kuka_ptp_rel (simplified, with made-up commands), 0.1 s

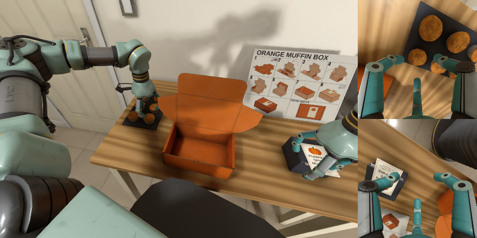R joints 112 43 -106 114 -107 99 113, 446 -198 140, 1 0 -100, -26 96 0, 80, tips 0 -50 147, 41 23 147, -40 23 147. L joints 112 63 -117 103 -112 97 76, 462 387 86, 0 0 -100, 36 93 0, 69, tips 0 47 147, 35 -20 146, -35 -20 146. Torso joints 280. Base. Head 28 45. Camera 97 39 517, 62 33 -71, 46 -89 0

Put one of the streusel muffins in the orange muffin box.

R: GRIP(80.0)
R: SET_thumb({thumb_x 0.0, thumb_y 1.6, thumb_z 0.0})
L: GRIP(67.8)
L: SET_index({index_x 2.0, index_y -0.9, index_z -0.4})
L: SET_middle({middle_x -2.0, middle_y -1.9, middle_z -0.4})
